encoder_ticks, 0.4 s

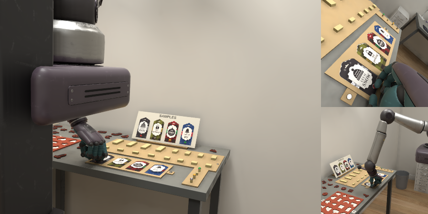R joints -30 74 12 87 131 -53 -13, 430 190 1, 0 7 -100, 0 -100 -7, 6, tips 18 32 106, 18 61 106, 7 44 74, -10 40 66, -21 39 60. Torso joints 832. Base. Camera -393 -373 348, 92 36 -15, 37 -93 6
1705,2889,2179,3036,3536,1442,1902,6,18,32,106,18,61,106,7,44,74,-10,40,66,-21,39,60,832,0,0,2048

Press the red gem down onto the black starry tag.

1719,2858,2179,3073,3531,1454,1897,8,18,31,106,17,64,110,7,44,73,-10,40,66,-21,39,60,832,0,0,2048
